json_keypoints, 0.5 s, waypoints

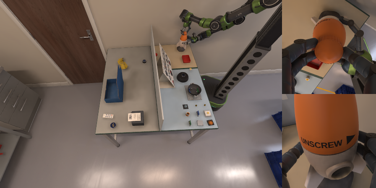R 604 -3 934, 94 23 -26, 24 -97 0, 79, tips 0 -47 145, 12 49 146, -12 50 146. L 612 -3 1036, 0 1 -100, -60 -80 -1, 37, tips 0 28 144, 12 -26 146, -12 -25 146. Base. Camera 351 1461 2003, 29 -44 -85, -88 -47 -5
{"right": {"points": [491.7, -30.8, 964.4, 592.7, 44.6, 933.6, 616.1, -51.6, 933.6], "thumb": [0.0, -46.8, 145.0], "index": [11.5, 48.7, 146.3], "middle": [-11.5, 49.9, 146.4]}, "left": {"points": [611.9, -3.6, 1156.0, 594.9, -25.2, 1035.8, 628.7, 20.1, 1036.2], "thumb": [0.0, 28.1, 144.3], "index": [11.5, -25.7, 146.1], "middle": [-11.5, -25.4, 146.0]}, "base": [0.0, 0.0, 0.000]}

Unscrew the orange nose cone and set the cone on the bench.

{"right": {"points": [490.8, -31.7, 964.1, 593.1, 37.1, 933.1, 613.5, -44.6, 933.3], "thumb": [0.0, -18.9, 141.1], "index": [11.5, 24.5, 144.2], "middle": [-11.5, 27.2, 145.2]}, "left": {"points": [611.1, -2.6, 1156.4, 621.8, -20.7, 1036.4, 600.3, 15.4, 1036.4], "thumb": [0.0, 12.6, 139.8], "index": [11.5, -14.8, 143.2], "middle": [-11.5, -14.4, 143.1]}, "base": [-0.3, 0.4, 0.000]}
